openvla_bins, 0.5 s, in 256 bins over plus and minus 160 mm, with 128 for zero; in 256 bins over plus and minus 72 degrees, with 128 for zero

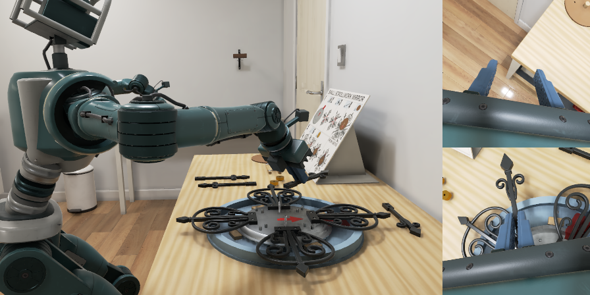R 191 71 897, 50 65 57, 66 14 -74, 7. L -188 -101 1504, 61 68 42, 41 18 -89, 59. Base. Camera 1148, -3 -98 -20

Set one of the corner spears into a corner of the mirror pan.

139 142 112 128 125 127 0 128 128 128 128 128 128 137 128 128 128
